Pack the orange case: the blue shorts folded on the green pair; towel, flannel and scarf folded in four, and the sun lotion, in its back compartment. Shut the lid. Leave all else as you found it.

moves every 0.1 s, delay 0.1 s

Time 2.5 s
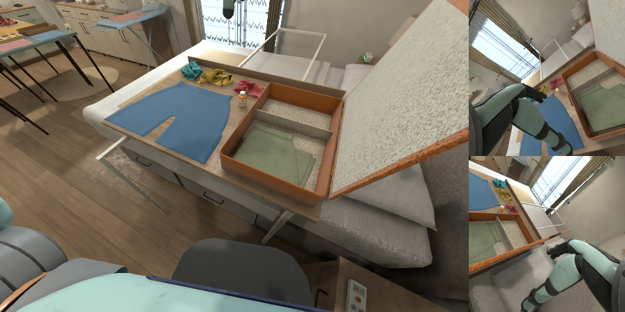C553 R600504297500600500515500599080t513490603i518589604m503590605e617503218 L494511323500600500485500401080t513510603i518411604m503411605e418487289 E509549

R455497506 L460509502
R454497507e482480506 L462511502
R455498508 L462512501
R457501509 L461513502
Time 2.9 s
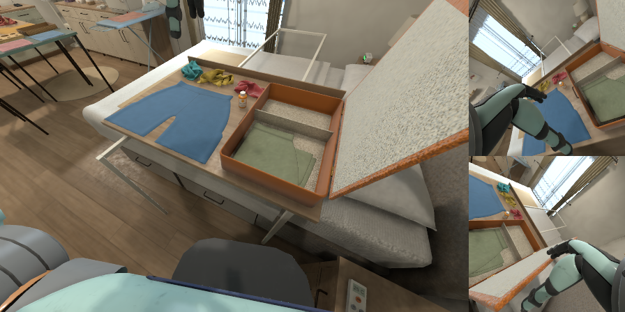C553 R581503300501600500515500599080t513490603i518589604m503590605e609494220 L478517324500600500485500401080t513510603i518411604m503411605e403494286 E509549

R459503509e484487513 L460513502
R461510509e491494518 L459514501
R464519510e494497519 L460516501
R468526509e495498517 L464516502
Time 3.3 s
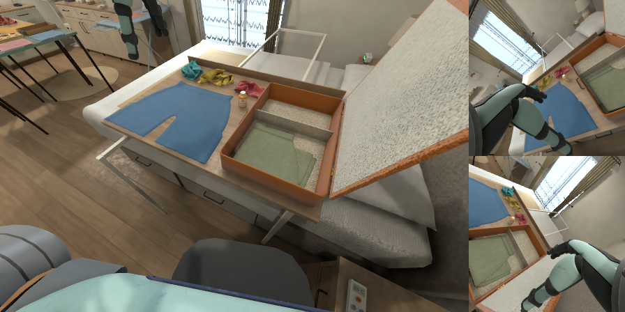C553 R566507304501600500515500599080t513490603i518589604m503590605e604490225 L462523325500600500485500401080t513510603i518411604m503411605e392501282 E509549

R471530508e495498515 L467515501
R474533508e496500517 L470515500
R477533508e495500518 L473514500
R483527506e495499513 L479511500
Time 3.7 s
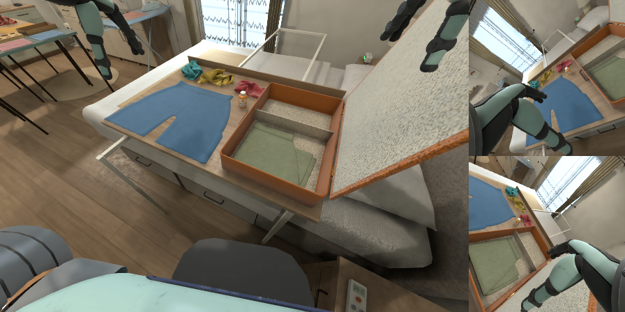C553 R553521309501600500515500599080t513490603i518589604m503590605e602489232 L448530326500600500485500401080t513510603i518411604m503411605e381510273 E509549

R489518504 L486507500
R495509501 L494503499
R500502499
hold
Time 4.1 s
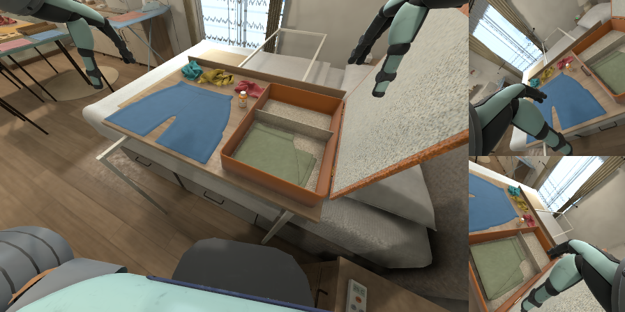C553 R548528311501600500515500599080t513490603i518589604m503590605e600488236 L442534327500600500485500401080t513510603i518411604m503411605e378514268 E509549

L501498499
hold
hold
R500498498 L500497498
R500497498
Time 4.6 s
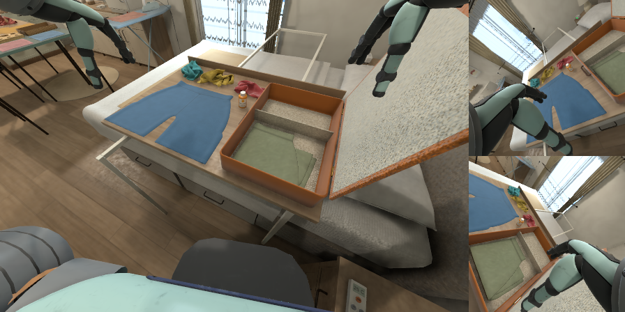C553 R549528311500600500515500599080t513490603i518589604m503590605e600489236 L442533327500600500485500401080t513510603i518411604m503411605e377514268 E509549

R501497498
L501498498
hold
hold
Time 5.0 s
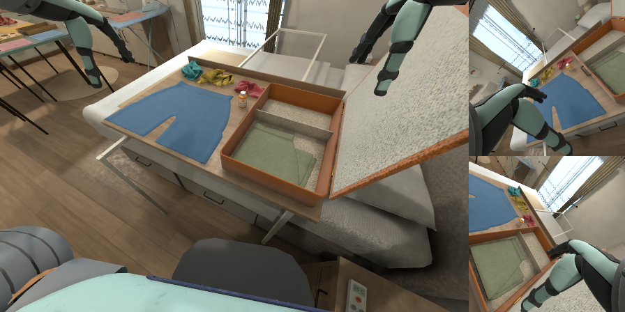C553 R549528311500600500515500599080t513490603i518589604m503590605e600489236 L442533326500600500485500401080t513510603i518411604m503411605e377513268 E509549

B501502499
B503507498
B506514495
B509521492
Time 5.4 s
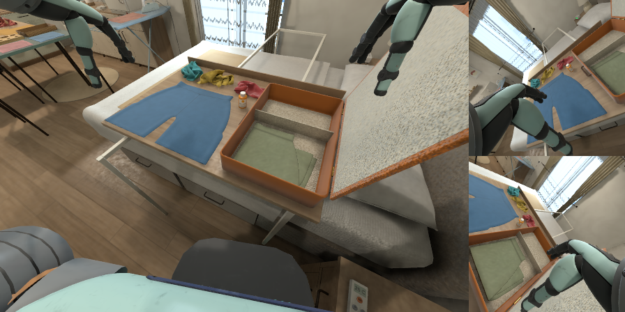C553 R549528311500600500515500599080t513490603i518589604m503590605e598489237 L442533327500600500485500401080t513510603i518411604m503411605e376514269 E509549

B512529489
B515536487
B518541485
B521547483
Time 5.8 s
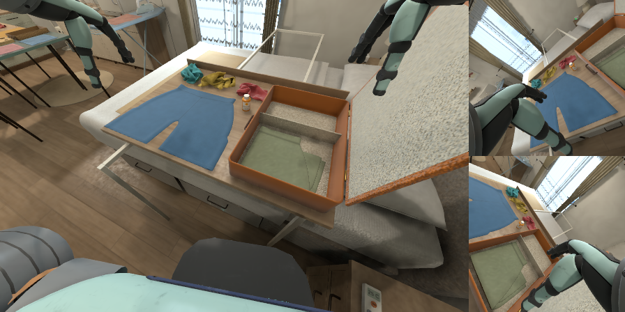C553 R548528311500600500515500599080t513490603i518589604m503590605e601488236 L442533327500600500485500401080t513510603i518411604m503411605e379514267 E509549

B523552481
B525556480
B526559479
B527561478
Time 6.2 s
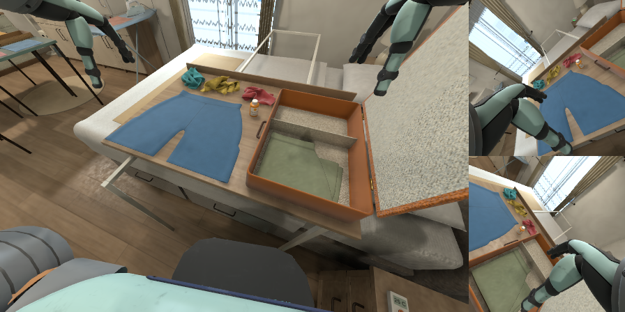C553 R549528311500600500515500599080t513490603i518589604m503590605e602489235 L442533327500600500485500401080t513510603i518411604m503411605e380513266 E509549

B528563477
B528564476
B528563476
B528562477
